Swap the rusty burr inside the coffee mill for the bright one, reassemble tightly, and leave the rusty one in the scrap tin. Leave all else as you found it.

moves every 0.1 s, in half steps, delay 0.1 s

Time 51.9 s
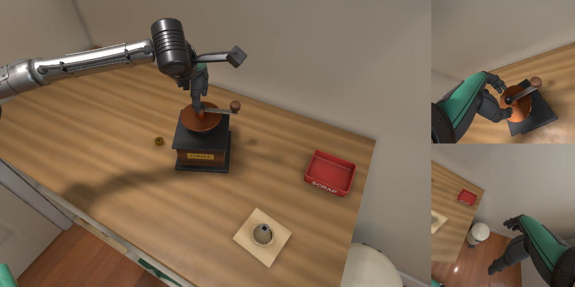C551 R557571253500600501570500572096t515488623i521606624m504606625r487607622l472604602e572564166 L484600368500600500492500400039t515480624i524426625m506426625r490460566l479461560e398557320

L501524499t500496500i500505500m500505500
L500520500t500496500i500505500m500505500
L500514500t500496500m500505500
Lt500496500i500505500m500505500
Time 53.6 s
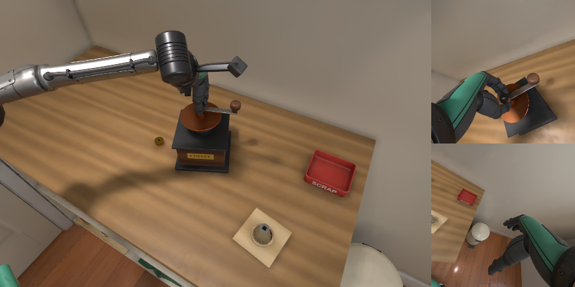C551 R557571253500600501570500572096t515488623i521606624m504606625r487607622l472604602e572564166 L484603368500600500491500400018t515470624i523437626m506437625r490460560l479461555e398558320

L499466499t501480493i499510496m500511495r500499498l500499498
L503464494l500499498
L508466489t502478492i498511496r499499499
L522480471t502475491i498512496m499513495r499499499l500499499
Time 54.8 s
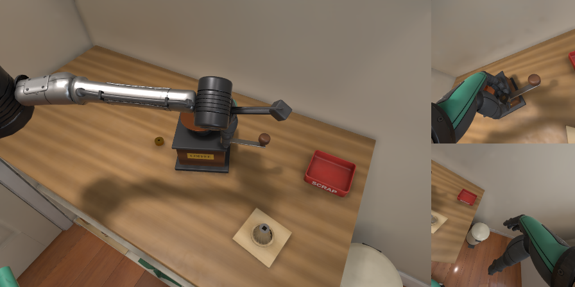C551 R557571253500600501570500572096t515488623i521606624m504606625r487607622l472604602e572564166 L501611345500600500492500400017t515469624i525438625m507436626r490458556l478459551e413556323

L532594456e550528506
L525594466e543530505
L518588476
L510572487
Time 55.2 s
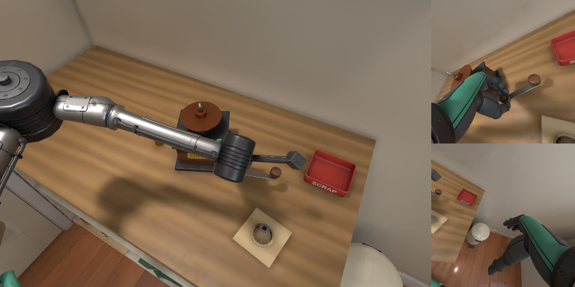C551 R557571253500600501570500572096t515488623i521606624m504606625r487607622l472604602e572564166 L507630335500600500492500400017t515469624i525438625m507436626r490458556l478459551e423560324

L504558493
L500540497
L500528500
L500518500
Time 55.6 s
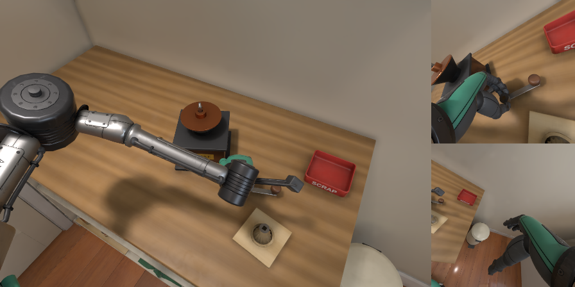C551 R557571253500600501570500572096t515488623i521606624m504606625r487607622l472604602e572564166 L509643333500600500492500400017t515469624i525438625m507436626r490458556l478459551e427566324

L500514500
Lm499516492r500499500
L499502499500498500500
hold
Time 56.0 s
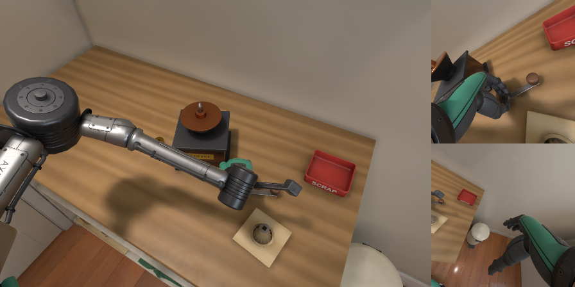C551 R557571253500600501570500572096t515488623i521606624m504606625r487607622l472604602e572564166 L509646333500600500492500400017t515469624i525438625m507436626r490458556l478459551e428567324

L500502500500500500500
hold
hold
Lt503478493i497511497m499512495
L500502500500498500500t501492498i499504499m499504498
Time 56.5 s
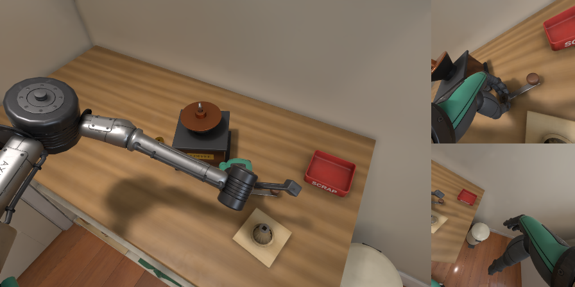C551 R557571253500600501570500572096t515488623i521606624m504606625r487607622l472604602e572564166 L509646333501600500493500400017t515469624i525438625m507436625r490457556l478459551e428567324

Lt500501500i500499500m500499500
Lt500501500
L499500499t500501500i500498500m501498500
L499496499t500502500i500498500m500498500
L500478500t500505500i500494500m500495500r500501501l500501501e499484499
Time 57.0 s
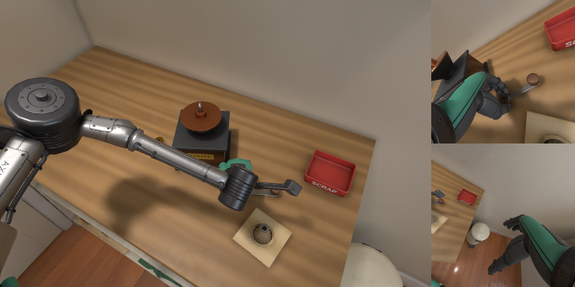C551 R557571253500600501570500572096t515488623i521606624m504606625r487607622l472604602e572564166 L509646333501600500494500400021t515472624i525436625m507434626r490457556l478459551e428568324

L499456501t500511500i499488500m500489500r500502504l501503503
L497424503501504501500t500513500i499486500m500488500l500501504
L493402504499508501500t500509500m499491500r500501507l500501503
L492386511500512500500l500500505e456456496
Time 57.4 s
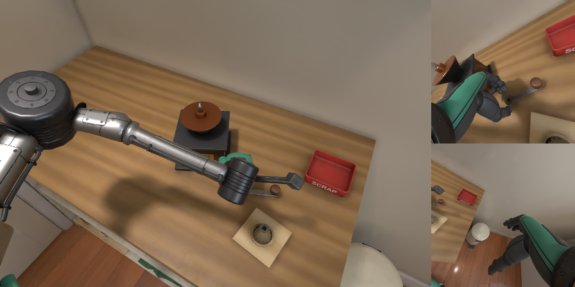C551 R557571253500600501570500572096t515488623i521606624m504606625r487607622l472604602e572564166 L509635334500600500492501400045t515483624i524423625m507423626r490459560l478461554e424562324

L486386517500514500500i500499500m499499500r500500504e453456494
L479388527500514500500r500500502l501500504e449464490
L474390536499514501500r500500502
L463400547499516501500
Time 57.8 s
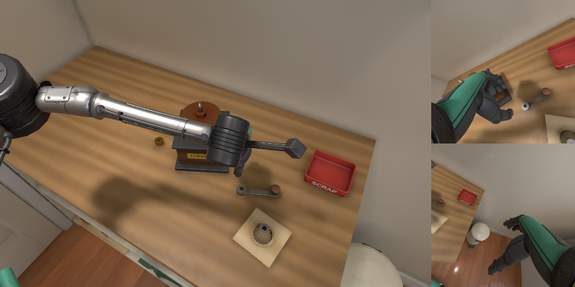C551 R557571253500600501570500572096t515488623i521606624m504606625r487607622l472604602e572564166 L506615337501600500484500401050t515486624i524421625m506420626r490459565l478461558e416555323

L457408559500516500500
L447424572500516500500
L442440580500514500500
L439464583500512500500e447512488
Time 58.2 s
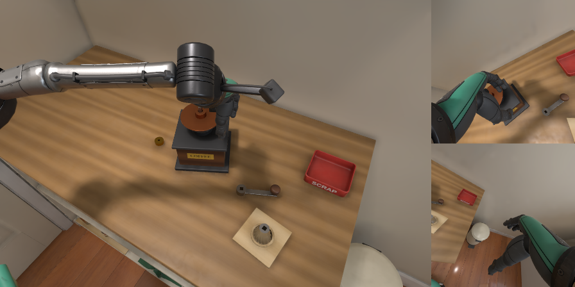C551 R557571253500600501570500572096t515488623i521606624m504606625r487607622l472604602e571564165 L498596349500600500473500404050t515486624i524421625m506420626r490459566l479461559e404554321

L442488580500512500500e453512488
L453514563
L467526543501506501500
L482532522
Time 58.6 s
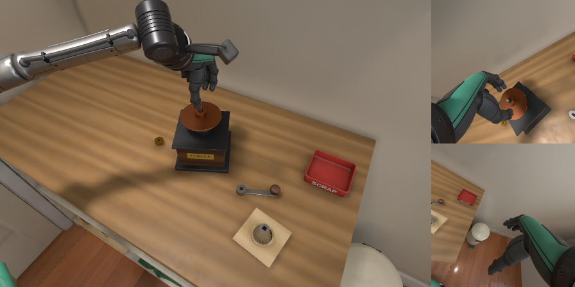C551 R557571253500600501570499572096t515488623i521606624m504606625r487607622l472604602e572564165 L485593366500600499465499406050t515486624i524421625m506420626r490459566l479461559e394558319

L494526509
L500516500
L501506499
hold
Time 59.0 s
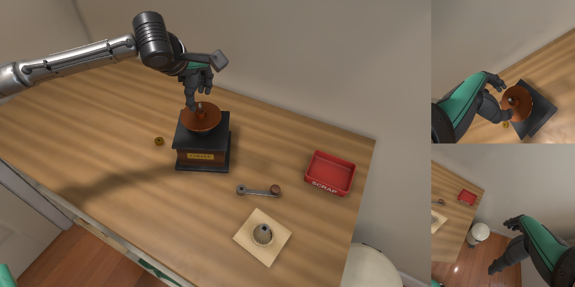C551 R557571253500600501570500572096t515488623i521606624m504606625r487607622l472604602e572564165 L484598368499600500464500407050t515486624i524421625m506420626r490459566l479461559e393559319

hold
hold
L500506500t500495500i500505500m500506499
L500516500
L500528500t500495500i500505500m500505500
